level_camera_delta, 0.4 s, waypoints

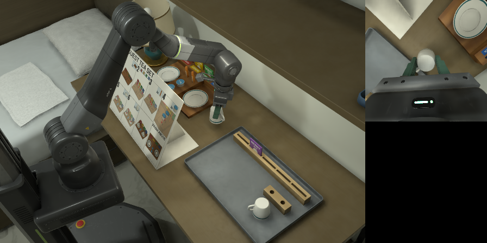R 30 1025 1023, -21 98 2, 12 1 99, 48. Base. Camera 1126, -7 72 69, 100 10 0

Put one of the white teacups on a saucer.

R441504614501506500490 B500500500
